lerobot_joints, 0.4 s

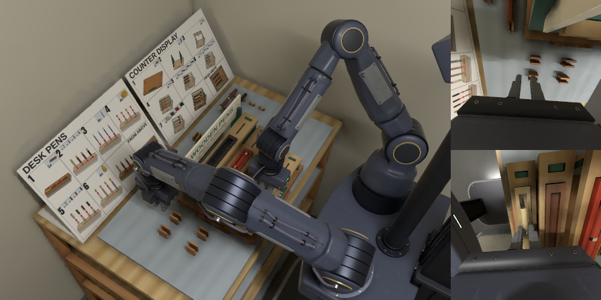R joints -19 47 28 110 -46 52 -11, 343 38 934, 0 0 -100, 100 0 0, 12. L joints 7 46 8 75 -29 62 -77, 574 248 944, 0 0 -100, -100 0 0, 18. Torso joints 554. Base. Camera 67 712 2058, 32 -52 -79, -84 -54 1
{"right_j1.pos": -19.1, "right_j2.pos": 46.9, "right_j3.pos": 27.8, "right_j4.pos": 110.3, "right_j5.pos": -46.4, "right_j6.pos": 51.9, "right_j7.pos": -11.0, "right_grip.pos": 11, "left_j1.pos": 7.2, "left_j2.pos": 46.2, "left_j3.pos": 8.1, "left_j4.pos": 74.7, "left_j5.pos": -29.4, "left_j6.pos": 61.9, "left_j7.pos": -77.2, "left_grip.pos": 17, "t1.pos": 554.1, "forward.pos": 0.0, "left.pos": 0.0, "turn_left.pos": 0.0}

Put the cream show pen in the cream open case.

{"right_j1.pos": -19.1, "right_j2.pos": 47.1, "right_j3.pos": 27.5, "right_j4.pos": 110.4, "right_j5.pos": -46.7, "right_j6.pos": 51.5, "right_j7.pos": -10.9, "right_grip.pos": 0, "left_j1.pos": 7.2, "left_j2.pos": 46.2, "left_j3.pos": 8.1, "left_j4.pos": 74.7, "left_j5.pos": -29.4, "left_j6.pos": 61.9, "left_j7.pos": -77.2, "left_grip.pos": 17, "t1.pos": 554.1, "forward.pos": 0.0, "left.pos": -0.1, "turn_left.pos": 0.0}
